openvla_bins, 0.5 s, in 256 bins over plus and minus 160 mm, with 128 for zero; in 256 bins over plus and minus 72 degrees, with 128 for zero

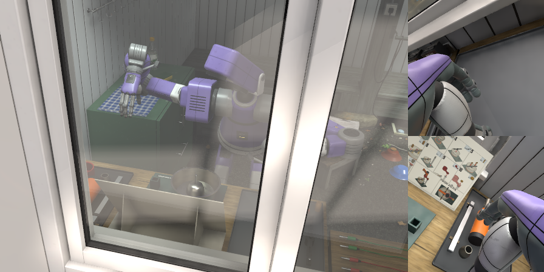R -282 -112 1686, -5 86 51, -22 49 -84, 96, tips 15 -12 123, 21 106 124, 4 106 125, -13 107 122. L 247 257 1512, -6 89 46, -27 -45 85, 46, tips 15 -16 124, 21 -77 125, 4 -78 125, -12 -79 122. Base. Camera 1087, 5 -86 -51

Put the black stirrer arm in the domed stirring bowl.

128 128 128 128 128 128 255 128 128 128 128 128 128 128 128 128 128 128 128 177 153 108 133 96 110 123 128 128 128 128 128 128 128 128 128 128 128 128 128 128 128
